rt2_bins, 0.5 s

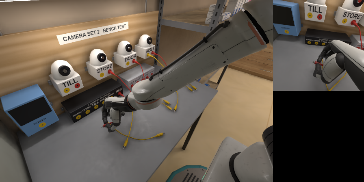R 590 242 852, 8 41 -91, 96 -28 -4, 0, tips 25 52 154, 27 78 156, 9 65 88, -15 62 79, -31 60 71. Base. Camera 240 401 1344, 55 -55 -63, -71 -71 0

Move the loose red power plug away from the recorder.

0 104 164 128 129 118 194 254 129 131 126 128 126 126 128 128 128 128 128 128 128 128 129 128 128 128
